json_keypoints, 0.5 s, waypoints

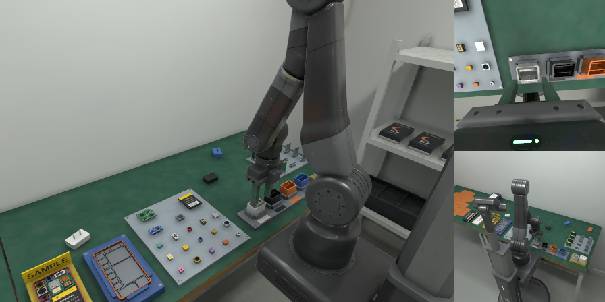R 292 -21 85, 0 0 -100, 0 -100 0, 49. Base. Camera -154 569 643, 63 -61 -48, -66 -74 6
{"arm": {"points": [291.5, -21.5, 205.3, 291.5, 13.2, 85.4, 291.7, -55.5, 85.2]}, "base": [0.0, 0.0, 0.000]}

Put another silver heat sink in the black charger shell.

{"arm": {"points": [394.3, -191.6, 219.5, 394.3, -156.9, 99.6, 394.5, -225.6, 99.4]}}
